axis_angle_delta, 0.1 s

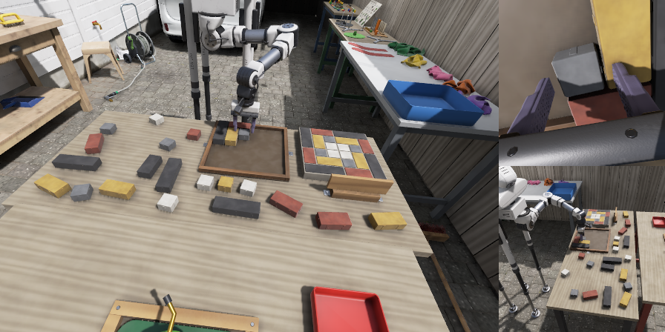R 637 203 849, 0 -1 -100, -1 -100 1, 64. Base. Camera 1476 270 1405, -74 -3 -68, -9 99 6

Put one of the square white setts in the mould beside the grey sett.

position: 0.0 0.0 0.7
